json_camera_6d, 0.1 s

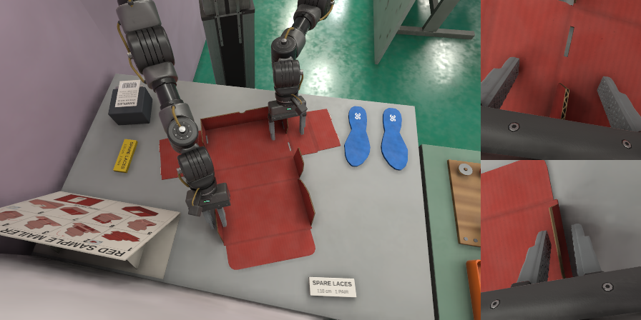R -65 181 745, 21 82 53, -97 22 6, 25. L 160 -92 880, 13 76 64, -98 20 -3, 90. Base. Camera 798, -6 -40 -92
{"right": {"position": [-0.065, 0.181, 0.745], "rotation": [0.065, 0.526, -0.848, -0.975, 0.216, 0.059], "gripper": 0.025}, "left": {"position": [0.160, -0.092, 0.880], "rotation": [0.149, 0.625, -0.766, -0.980, 0.196, -0.031], "gripper": 0.090}, "base": [0.000, 0.000, 0.000]}

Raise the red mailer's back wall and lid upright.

{"right": {"position": [-0.064, 0.185, 0.745], "rotation": [0.065, 0.531, -0.845, -0.974, 0.216, 0.060], "gripper": 0.024}, "left": {"position": [0.162, -0.085, 0.894], "rotation": [0.159, 0.616, -0.771, -0.979, 0.199, -0.044], "gripper": 0.090}, "base": [0.000, 0.000, 0.000]}
